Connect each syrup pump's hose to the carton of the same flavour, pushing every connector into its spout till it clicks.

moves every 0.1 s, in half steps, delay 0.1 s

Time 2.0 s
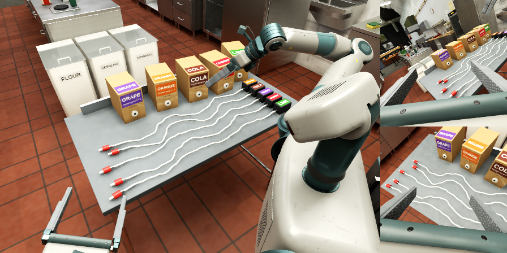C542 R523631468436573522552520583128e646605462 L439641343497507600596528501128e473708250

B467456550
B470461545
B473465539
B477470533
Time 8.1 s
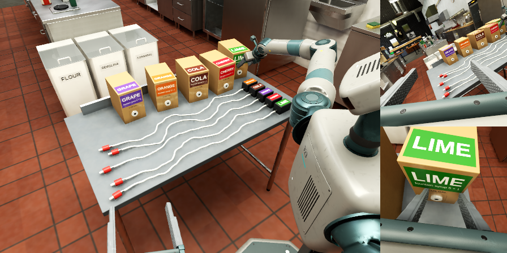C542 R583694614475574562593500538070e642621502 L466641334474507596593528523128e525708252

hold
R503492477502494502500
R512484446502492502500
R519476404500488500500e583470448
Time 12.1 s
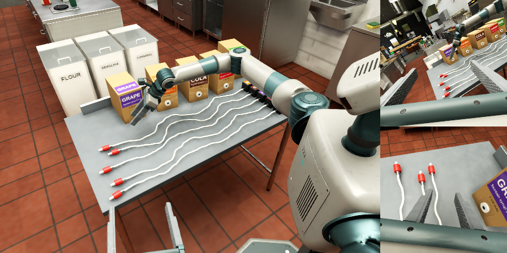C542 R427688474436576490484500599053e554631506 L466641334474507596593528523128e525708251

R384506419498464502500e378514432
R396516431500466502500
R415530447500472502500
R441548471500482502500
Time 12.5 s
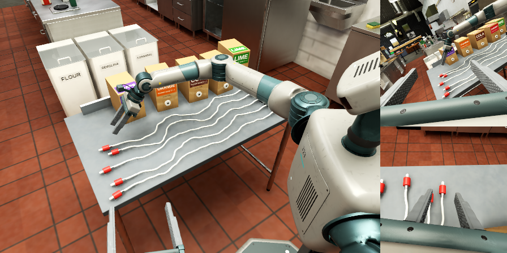C542 R407690461440576476463500593053e534633496 L466641334474507596593528523128e525708251

R464556489
R484546501
hold
hold
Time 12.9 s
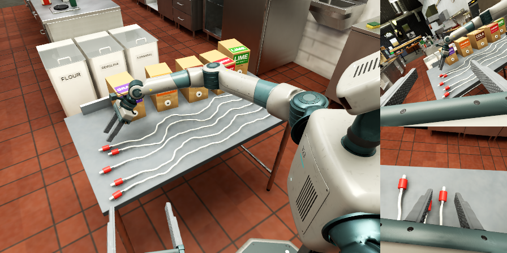C542 R401699458441576472457500590053e525638488 L466641334474507596593528523128e525708251

hold
hold
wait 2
R504494497
hold
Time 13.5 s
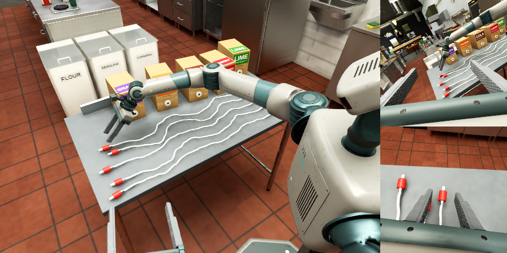C542 R401699459440575472458500591053e525639488 L466641334474507596593528523128e525708251

hold
hold
hold
R495522497500500500496
R489546496500498500495
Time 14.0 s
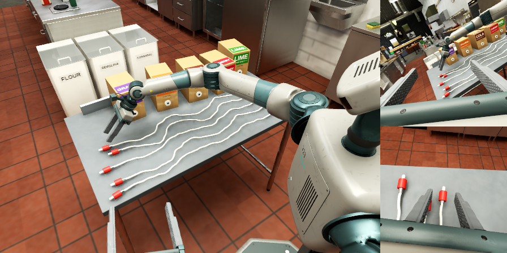C542 R401699458440575472458500591053e525639488 L466641334474507596593528523128e525708251

R483566493
R478570489
R478564489
R482556489
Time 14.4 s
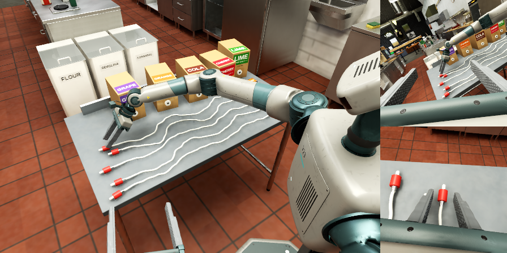C542 R397710457441576472457500590048e522644484 L466641334474507596593528523128e525708251

R489534494
hold
R500502498
R502498498502500500460
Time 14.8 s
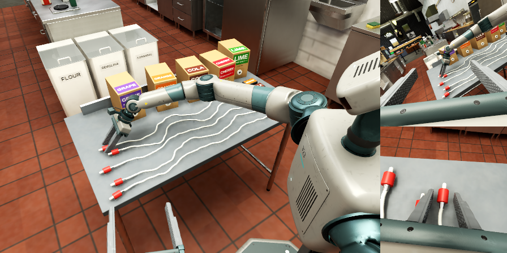C542 R395716457441576472457500590048e519648480 L466641334474507596593528523128e525708251

R504498497502500500460
R504498497500500500460
hold
hold
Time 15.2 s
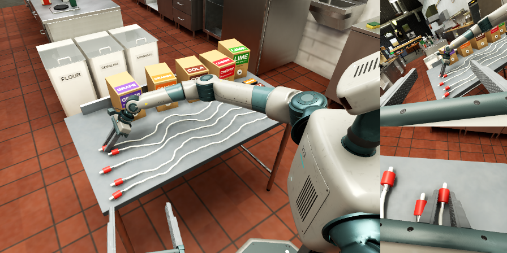C542 R395716456441576472457500590024e519648480 L466641334474507596593528523128e525708251

R502496500
hold
R502496498
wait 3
R507468503
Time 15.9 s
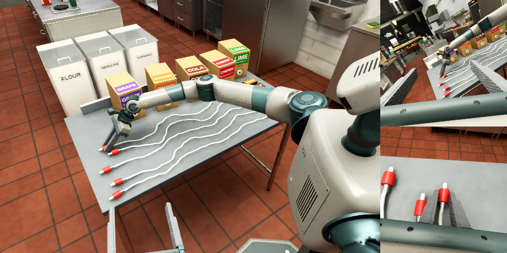C542 R395716456441576472457500590024e519648480 L466641334474507596593528523128e525708251

R514440510500502500500
R526424524496514503500
R539428540492528503500
R551432555488538504500
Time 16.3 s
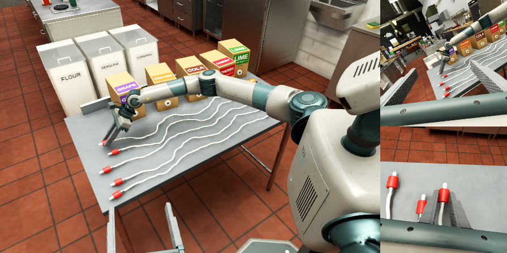C542 R397707459439575474461500592024e521644484 L466641334474507596593528523128e525708251

R561432565486542504500
R566430571486544504500e576452561
R568432574486546504500e577460555
R570434574486546504500e577464549
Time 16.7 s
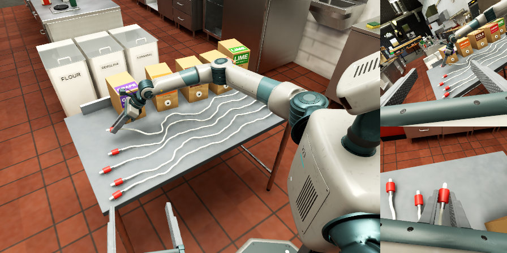C542 R407696471432572485485507599024e534637495 L466641334474507596593528523128e525708251

R570438572486546502500e573474541
R572446570486546502500
R573454567486546504500
R577468567488546504500
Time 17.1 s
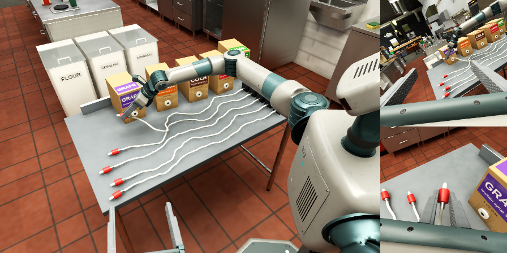C542 R419686483428570498512515598024e548632504 L466641334474507596593528523128e525708251

R579480563488546504500
R578490561486546504500
R580500556486546504500
R583512554486546504500
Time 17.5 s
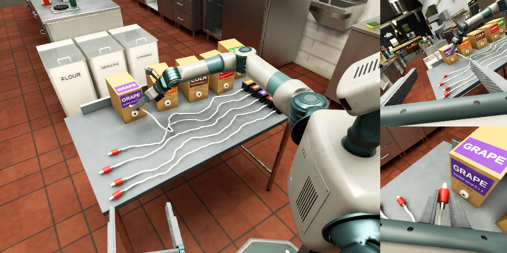C542 R432683494428568513538523590024e561631509 L466641334474507596593528523128e525708251

R587522549488546504500
R588532547488546504500
R588542543488546504500
R590550543486548504500
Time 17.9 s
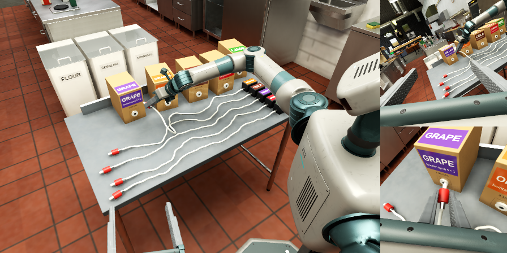C542 R446688503431568527559530575024e571631511 L466641334474507596593528523128e525708251

R591554540486548504500
R591556540486546504500
R591556538488546504500
R578550534488542504500
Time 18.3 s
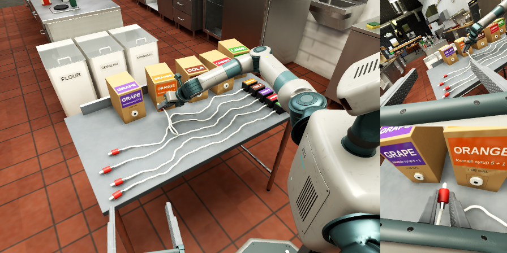C542 R461697511439569539576538553024e579632513 L466641334474507596593528523128e525708251

R562540533490536502500
R536532539494524501500
R517526546
R508518535
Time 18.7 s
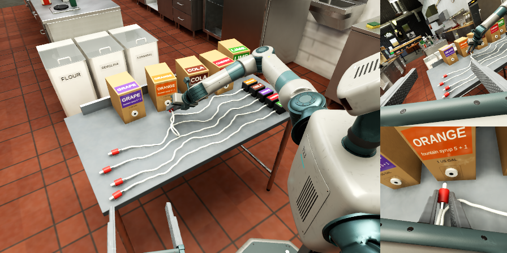C542 R470705517446570547584541535024e583633513 L466641334474507596593528523128e525708251

hold
hold
R502496500
hold
hold
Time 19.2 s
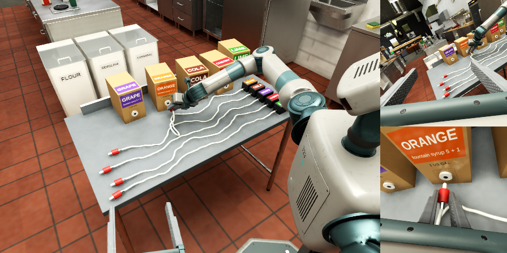C542 R471707521447570547585541534024e584633513 L466641334474507596593528523128e525708251

hold
R494498515e490496500
R489496532
R484496541
R486496541500500498500
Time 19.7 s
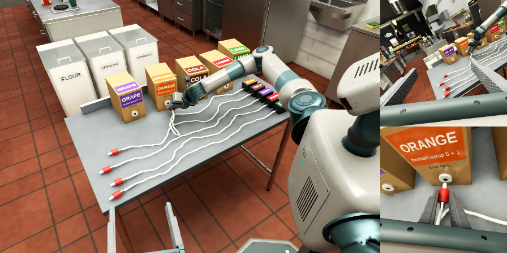C542 R470707523447570547585541534024e583632513 L466641334474507596593528523128e525708251

R489496530506500485500
R492496526512500472500
R495496517518500461500
R495496517520500458500
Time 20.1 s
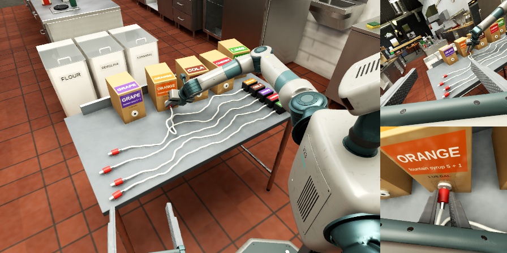C542 R468707528453574548588534534024e579633513 L466641334474507596593528523128e525708251

R495496517521498456500
R495496519522498458500
R493496521522498460500
R493496521521498464500e426506477
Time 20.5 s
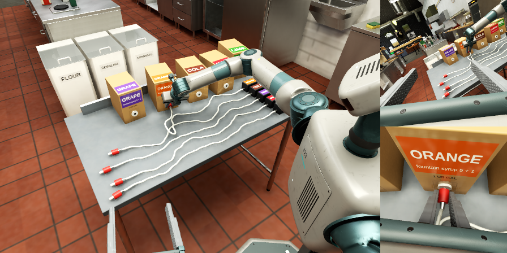C542 R468707528475578557593503537024e564636509 L466641334474507596593528523128e525708251

R493496519514498475500e445502482
hold
R496496515506498497500
hold
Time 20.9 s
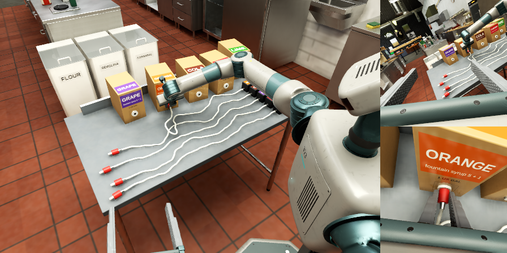C542 R468707529486578562592487537024e558636507 L466641334474507596593528523128e525708251

hold
hold
hold
hold
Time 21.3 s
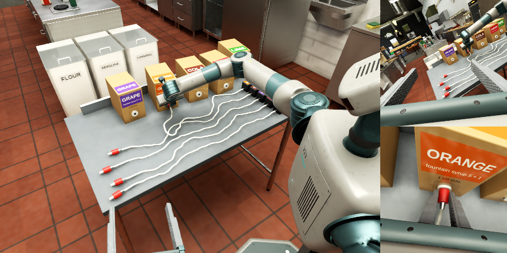C542 R468707529487577562592486537024e557636507 L466641334474507596593528523128e525708251

hold
hold
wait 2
R499496504
R502496498
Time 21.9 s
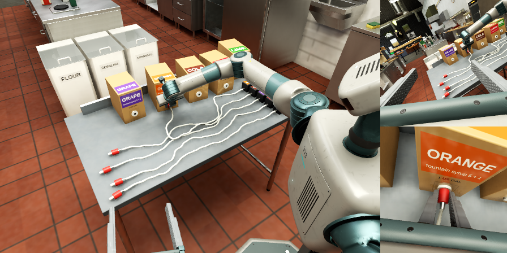C542 R468707529487577562592486537024e557636507 L466641334474507596593528523128e525708251

R501496496
hold
hold
hold
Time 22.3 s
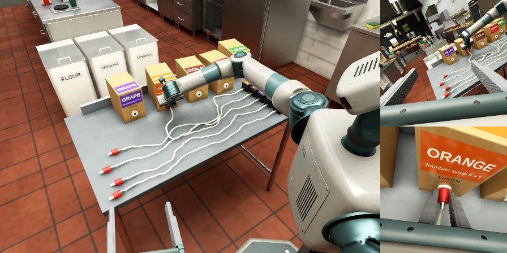C542 R468707529486576563592486537024e557636507 L466641334474507596593528523128e525708252

hold
hold
hold
R501496496500500500513
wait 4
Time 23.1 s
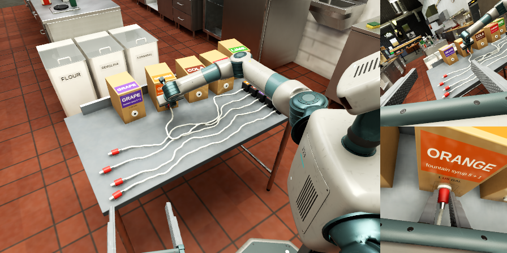C542 R468707529486576563592486536027e557636507 L466641334474507596593528523128e525708251

hold
R504492497500500500504
R505470483
R503446467500498500500 L502498498
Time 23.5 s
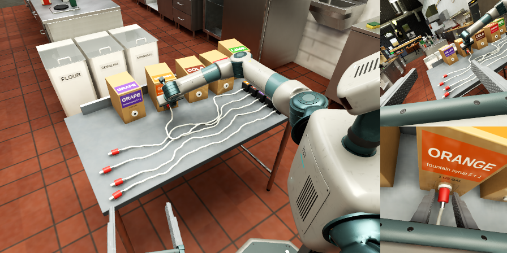C542 R468706529486576563592486537041e557636507 L466641334474507596593528523128e525708251

R490438451500488502500
R473446442498474502503
R457462434496462501500
R444470430496456501500
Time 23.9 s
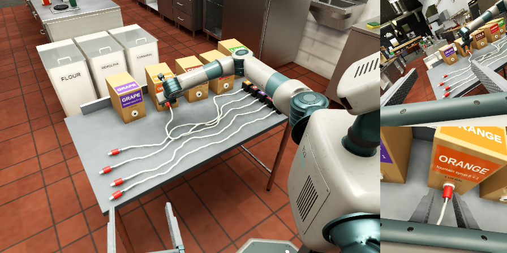C542 R465697521480576561588487545044e558633508 L466641334474507596593528523128e525708251

R440474426496452501500
R438474425496452503500e489488498
R438476425496450503500
R438478425494450503503
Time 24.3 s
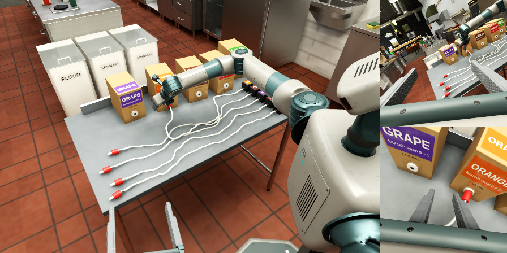C542 R453693507462578550570489570044e557631507 L466641334474507596593528523128e525708251

R440484424494450503500
R440486424494450503500
R441492424496450503500
R441496422496450503500
